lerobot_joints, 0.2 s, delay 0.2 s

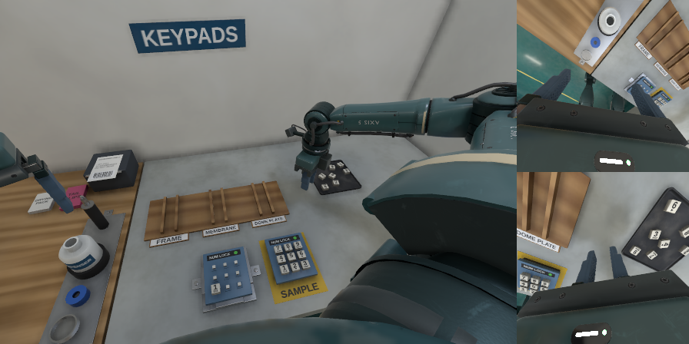R joints 78 84 -97 101 -95 73 3, 379 -465 68, 0 0 -100, 26 -97 0, 26. L joints 100 29 -85 97 -80 99 -111, 452 95 274, 0 0 -100, 0 -100 0, 110. Torso joints 386. Base. Head -39 42. Camera 95 -52 541, 58 -46 -67, -62 -78 0
{"right_j1.pos": 78.4, "right_j2.pos": 83.6, "right_j3.pos": -96.6, "right_j4.pos": 101.1, "right_j5.pos": -95.1, "right_j6.pos": 72.6, "right_j7.pos": 3.4, "right_grip.pos": 23, "left_j1.pos": 99.8, "left_j2.pos": 29.2, "left_j3.pos": -84.6, "left_j4.pos": 96.6, "left_j5.pos": -80.2, "left_j6.pos": 99.0, "left_j7.pos": -111.4, "left_grip.pos": 100, "t1.pos": 386.1, "forward.pos": 0.0, "left.pos": 0.0, "turn_left.pos": 0.0, "pan.pos": -38.6, "tilt.pos": 42.0}

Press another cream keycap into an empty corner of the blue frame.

{"right_j1.pos": 74.8, "right_j2.pos": 80.2, "right_j3.pos": -95.4, "right_j4.pos": 78.6, "right_j5.pos": -89.3, "right_j6.pos": 69.4, "right_j7.pos": -3.1, "right_grip.pos": 23, "left_j1.pos": 99.8, "left_j2.pos": 29.2, "left_j3.pos": -84.6, "left_j4.pos": 96.7, "left_j5.pos": -80.2, "left_j6.pos": 99.0, "left_j7.pos": -111.4, "left_grip.pos": 100, "t1.pos": 386.1, "forward.pos": 0.0, "left.pos": 0.1, "turn_left.pos": 0.0, "pan.pos": -38.6, "tilt.pos": 42.0}
